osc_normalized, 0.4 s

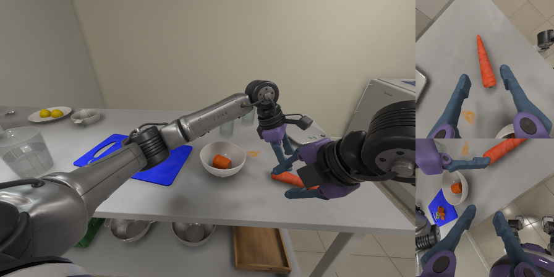R 438 64 1048, 30 49 -82, -39 -72 -57, 36. L 592 90 995, 14 -47 -87, -99 -12 -10, 60. Camera 114 50 1329, 70 47 -54, 56 -83 0

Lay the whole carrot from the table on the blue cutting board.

[0.000, -0.002, 0.001, 0.000, 0.000, 0.000, 0.28, 0.012, -0.026, -0.043, 0.002, -0.008, 0.014, -0.20]
